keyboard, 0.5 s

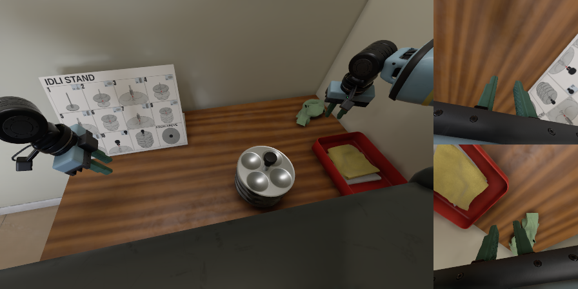R 413 416 442, 15 98 13, -93 10 34, 26. L -314 423 241, 24 97 10, -35 -1 94, 29. Base. Camera 567, 0 80 60, 100 0 0

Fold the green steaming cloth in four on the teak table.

R> a27 f13 w14 k1 q18 l8
